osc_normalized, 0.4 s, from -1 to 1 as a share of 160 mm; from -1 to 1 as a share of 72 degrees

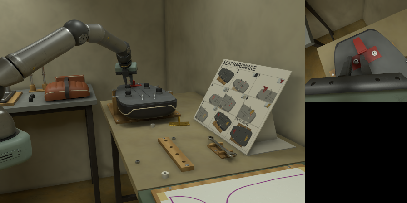R 807 153 124, 41 31 -86, 61 -79 1, 21. Base. Camera -273 -1050 418, 70 67 -25, 68 -73 -4

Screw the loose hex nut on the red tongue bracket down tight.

[0.001, -0.003, 0.002, -0.003, 0.000, 0.045, 1.00, 0.000, 0.000, 0.000]
